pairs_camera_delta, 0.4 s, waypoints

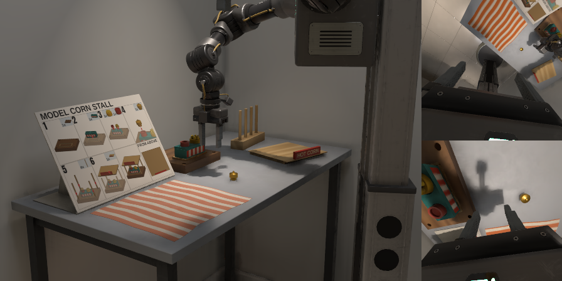R -1 8 1724, 1 97 23, 83 13 -54, 54. L 33 -337 1285, 0 97 23, 15 -23 96, 110. Base. Camera 519, 0 -97 -23

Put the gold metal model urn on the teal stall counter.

R: position x=+73 y=+48 z=-63 rotation rx=-0.2 ry=+0.0 rz=-0.3 | L: position x=+0 y=+0 z=+0 rotation rx=+0.0 ry=+0.0 rz=+0.1
